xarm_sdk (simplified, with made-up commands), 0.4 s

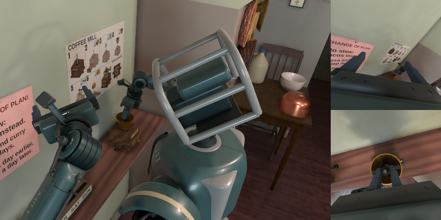R 461 -402 163, 30 0 -95, 0 -100 0, 23. L 356 124 538, 74 -67 -7, -62 -73 29, 110. Base. Camera -56 584 901, 27 -81 -53, -92 -37 10
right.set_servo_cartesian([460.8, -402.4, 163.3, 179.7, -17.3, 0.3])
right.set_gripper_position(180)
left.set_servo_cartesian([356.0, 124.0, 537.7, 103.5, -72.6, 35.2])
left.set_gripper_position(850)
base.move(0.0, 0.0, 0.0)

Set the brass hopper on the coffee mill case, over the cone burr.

right.set_servo_cartesian([460.2, -402.8, 154.9, 179.7, -17.4, 0.3])
right.set_gripper_position(76)
left.set_servo_cartesian([355.8, 124.0, 537.7, 103.5, -72.6, 35.2])
base.move(0.0, -0.2, 0.0)
